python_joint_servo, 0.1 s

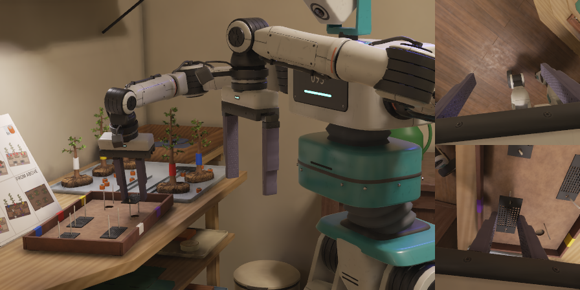R joints 78 62 -84 96 80 -101 -17, 428 -408 68, -16 -20 -97, 77 -64 0, 39. L joints 106 42 -86 109 -74 99 -111, 408 166 231, 0 0 -100, 0 -100 0, 128. Torso joints 362. Base. Camera 1029 1283 559, -44 -88 -20, -89 45 -2
right.servo_j([1.369, 1.084, -1.459, 1.677, 1.392, -1.765, -0.297])
right.gripper.move(0.039)
left.servo_j([1.851, 0.734, -1.507, 1.907, -1.290, 1.735, -1.937])
left.gripper.move(0.128)
torso.move(0.362)
base.move(0.000, 0.000, 0.000)

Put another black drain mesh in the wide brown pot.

right.servo_j([1.367, 1.079, -1.520, 1.665, 1.384, -1.699, -0.291])
right.gripper.move(0.035)
